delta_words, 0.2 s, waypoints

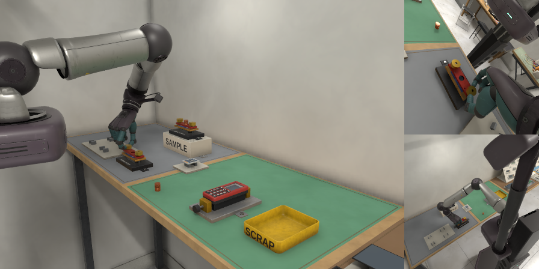R -265 335 1102, 0 100 -1, -38 -1 -93, 11, tips 17 28 107, 18 64 108, 7 45 63, -10 43 56, -22 42 51. Base. Camera 379, 0 25 97, 100 1 0

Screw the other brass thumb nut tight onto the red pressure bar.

R down 1 away 1 tipaway 1 ccw 1 close 4t500501500i500499500m500500500r500500500l501499501
